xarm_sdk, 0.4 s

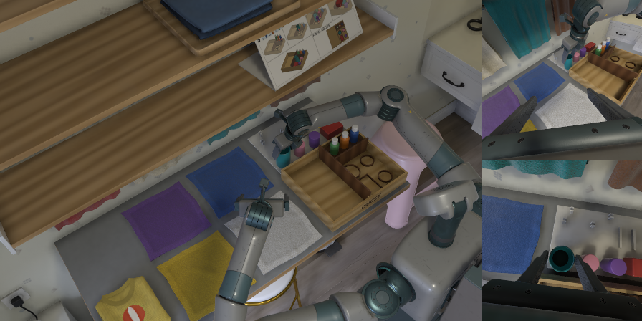R 722 -21 80, 37 -4 -93, -11 -99 0, 68. L 532 244 230, 51 -50 -70, -70 -71 0, 128. Base. Camera -200 830 1588, 52 -36 -78, -66 -75 -8
right.set_servo_cartesian([722.1, -21.4, 79.8, -179.8, -21.8, -6.5])
right.set_gripper_position(448)
left.set_servo_cartesian([531.7, 244.4, 229.7, -180.0, -46.0, -44.4])
left.set_gripper_position(850)
base.move(0.0, 0.0, 0.0)

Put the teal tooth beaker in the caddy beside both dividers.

right.set_gripper_position(381)
left.set_servo_cartesian([531.8, 244.5, 229.7, -180.0, -45.9, -44.4])
base.move(-0.1, 0.0, 0.0)
